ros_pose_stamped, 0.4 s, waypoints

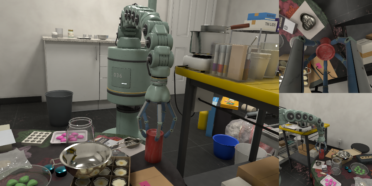R 541 347 111, 0 0 -100, 47 88 0, 69, tips 0 -40 192, 38 -12 192, 24 34 192, -24 33 191, -38 -12 191. Camera 1292 550 476, -91 -33 -26, -36 93 5
pose: {position: {x: 0.5411, y: 0.3473, z: 0.1110}, orientation: {x: 0.242, y: 0.970, z: 0.000, w: 0.000}}
gripper: {position: 0.0688}
thumb: {thumb_x: 0.0000, thumb_y: -0.0397, thumb_z: 0.1915}
index: {index_x: 0.0384, index_y: -0.0125, index_z: 0.1917}
middle: {middle_x: 0.0244, middle_y: 0.0335, middle_z: 0.1915}
ring: {ring_x: -0.0239, ring_y: 0.0329, ring_z: 0.1915}
little: {little_x: -0.0385, little_y: -0.0125, little_z: 0.1915}

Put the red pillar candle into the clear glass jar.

pose: {position: {x: 0.5411, y: 0.3473, z: 0.1109}, orientation: {x: 0.242, y: 0.970, z: 0.000, w: 0.000}}
gripper: {position: 0.0496}
thumb: {thumb_x: 0.0000, thumb_y: -0.0354, thumb_z: 0.1908}
index: {index_x: 0.0330, index_y: -0.0110, index_z: 0.1909}
middle: {middle_x: 0.0210, middle_y: 0.0287, middle_z: 0.1906}
ring: {ring_x: -0.0201, ring_y: 0.0279, ring_z: 0.1915}
little: {little_x: -0.0328, little_y: -0.0110, little_z: 0.1907}
